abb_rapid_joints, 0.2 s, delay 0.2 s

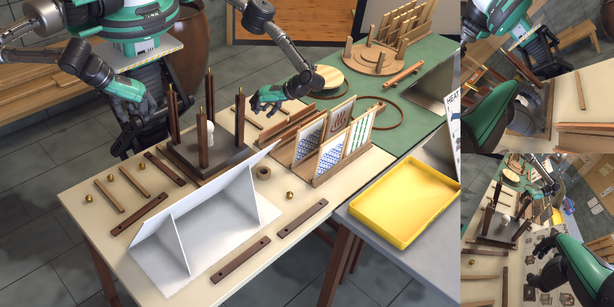R joints 79 79 -67 107 114 -72 -39, 433 -278 323, -1 0 -100, 41 91 -1, 38, tips 15 21 124, 24 73 125, 6 73 125, -10 40 66, -21 39 59. L joints 72 19 -74 39 108 -115 -129, 471 159 143, -20 -9 -98, 88 43 -22, 24, tips 15 -28 124, 23 -66 125, 7 -66 125, -10 -40 66, -21 -39 60. Torso joints 324. Base. Camera 1241 -667 980, -55 49 -67, 66 75 1
T_ROB_R: MoveAbsJ [79.4,79.1,-66.6,107.3,113.5,-71.9,-39.1], vmax, fine, tool0;
T_ROB_R: g_MoveTo 37.6;
T_ROB_R: Set_thumb [15.4,20.6,124.2];
T_ROB_R: Set_index [23.7,73.2,125.3];
T_ROB_R: Set_middle [6.1,73.3,125.3];
T_ROB_R: Set_ring [-10.0,40.2,65.9];
T_ROB_R: Set_little [-21.1,38.7,59.3];
T_ROB_L: MoveAbsJ [72.4,18.9,-74.4,39.4,107.6,-115.2,-129.1], vmax, fine, tool0;
T_ROB_L: g_MoveTo 23.7;
T_ROB_L: Set_thumb [15.1,-27.5,124.2];
T_ROB_L: Set_index [23.4,-66.0,124.9];
T_ROB_L: Set_middle [6.7,-66.5,125.0];
T_ROB_L: Set_ring [-9.9,-40.1,66.2];
T_ROB_L: Set_little [-21.4,-39.4,59.7];
Set_torso [324.4];
Set_base [0.0,0.0,0.0];

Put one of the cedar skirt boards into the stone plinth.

T_ROB_R: MoveAbsJ [79.3,79.0,-66.6,107.4,113.4,-71.8,-39.1], vmax, fine, tool0;
T_ROB_R: g_MoveTo 37.7;
T_ROB_R: Set_thumb [15.4,20.4,124.2];
T_ROB_R: Set_index [23.5,73.3,124.8];
T_ROB_R: Set_middle [5.4,73.7,124.8];
T_ROB_R: Set_ring [-10.0,40.3,65.6];
T_ROB_R: Set_little [-20.8,38.7,59.3];
T_ROB_L: MoveAbsJ [75.3,26.1,-85.1,53.3,99.2,-112.6,-148.3], vmax, fine, tool0;
T_ROB_L: Set_thumb [15.2,-27.7,124.8];
T_ROB_L: Set_index [23.4,-65.9,124.8];
T_ROB_L: Set_middle [6.8,-66.6,125.0];
T_ROB_L: Set_ring [-10.0,-40.1,66.5];
T_ROB_L: Set_little [-21.3,-38.9,58.9];
Set_base [0.1,0.0,0.0];
